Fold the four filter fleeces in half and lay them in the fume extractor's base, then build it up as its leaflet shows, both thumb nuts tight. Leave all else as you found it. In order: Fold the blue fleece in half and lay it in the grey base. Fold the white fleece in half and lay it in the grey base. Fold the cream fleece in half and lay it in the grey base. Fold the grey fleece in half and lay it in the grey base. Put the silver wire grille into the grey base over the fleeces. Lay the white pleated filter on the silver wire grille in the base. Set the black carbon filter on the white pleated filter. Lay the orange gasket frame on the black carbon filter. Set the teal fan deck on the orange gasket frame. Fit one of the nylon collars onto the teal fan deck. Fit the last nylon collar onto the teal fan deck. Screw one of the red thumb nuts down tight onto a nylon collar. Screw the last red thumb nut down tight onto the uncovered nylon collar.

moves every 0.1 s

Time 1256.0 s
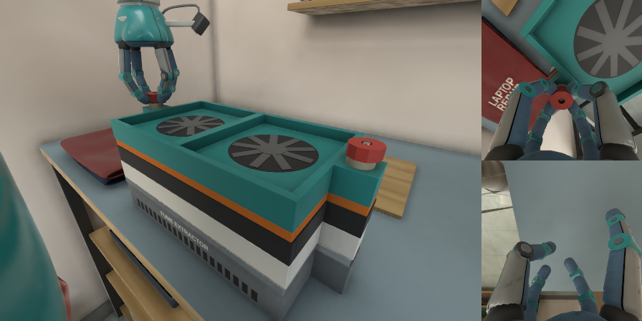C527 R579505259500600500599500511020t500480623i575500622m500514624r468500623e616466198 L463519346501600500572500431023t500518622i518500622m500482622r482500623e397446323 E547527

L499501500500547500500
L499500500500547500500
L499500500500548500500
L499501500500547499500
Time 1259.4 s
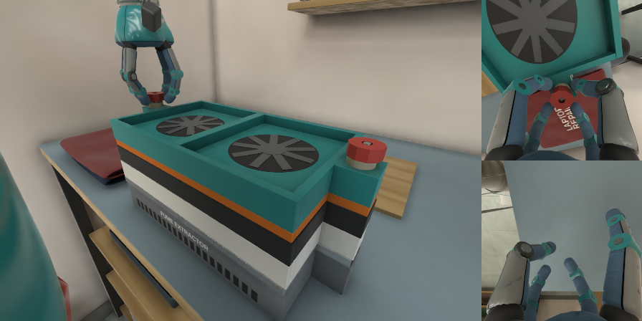C527 R579505259500600500599500511020t500480623i575500622m500514624r468500623e616466198 L463519346500600500482500402038t500526623i526500623m500474623r474500623e397445323 E547527

L500499500499449501500
L499499500500449500500
L499498500500449500500
L499498499500449500500
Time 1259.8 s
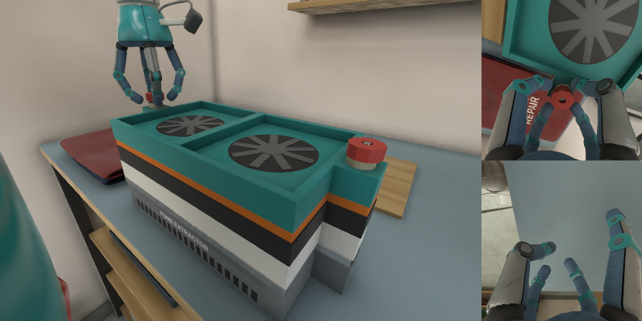C527 R579505259500600500599500511020t500480623i575500622m500514624r468500623e616466198 L463519346500600500554500416038t500526623i526500623m500474623r474500623e397445323 E547527

L500499499500449501500
L500499500500449501500
L499499500500449500500
L499499499500449500500
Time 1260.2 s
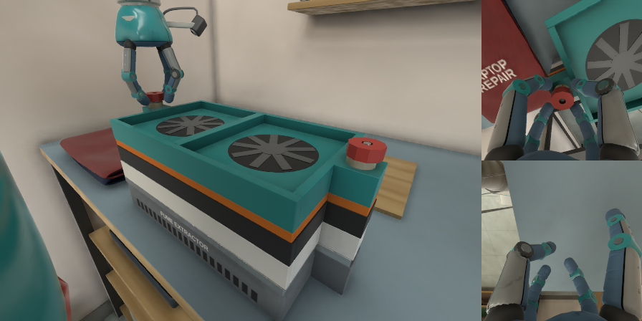C527 R579505259500600500599500511020t500480623i575500622m500514624r468500623e616466198 L463519346500600500597500476038t500526623i526500623m500474623r474500623e397445323 E547527

L500499499500449500500
L500499500500449500500
L499499500500449501500
L499498499499449501500
